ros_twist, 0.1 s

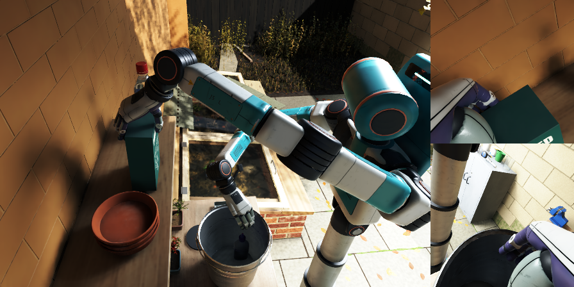R 364 -77 298, -15 -9 -98, -50 87 0, 65, tips 15 7 122, 21 88 123, 4 87 123, -12 88 119, -28 89 104. L 672 -10 778, 1 -17 -98, -100 0 -1, 60, tips 14 -9 123, 21 -84 123, 4 -85 123, -12 -85 120, -28 -93 103. Camera 533 610 1205, -6 -78 -62, -100 9 0

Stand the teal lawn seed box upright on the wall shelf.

right_twist: {linear: {x: -0.003, y: -0.001, z: -0.135}, angular: {x: 0.00, y: 0.00, z: 0.00}}
right_gripper: {position: 0.053}
right_thumb: {thumb_x: 0.000, thumb_y: 0.011, thumb_z: 0.000}
right_index: {index_x: 0.000, index_y: 0.000, index_z: 0.000}
right_middle: {middle_x: 0.000, middle_y: -0.009, middle_z: 0.000}
right_ring: {ring_x: 0.000, ring_y: -0.010, ring_z: 0.000}
right_little: {little_x: 0.000, little_y: -0.017, little_z: 0.007}
left_twist: {linear: {x: 0.000, y: 0.000, z: 0.000}, angular: {x: 0.00, y: 0.00, z: 0.00}}
left_gripper: {position: 0.060}
left_thumb: {thumb_x: 0.000, thumb_y: 0.050, thumb_z: 0.005}
left_index: {index_x: 0.000, index_y: -0.031, index_z: 0.000}
left_middle: {middle_x: 0.000, middle_y: -0.020, middle_z: 0.000}
left_ring: {ring_x: 0.000, ring_y: -0.010, ring_z: 0.000}
left_little: {little_x: 0.000, little_y: 0.000, little_z: 0.000}
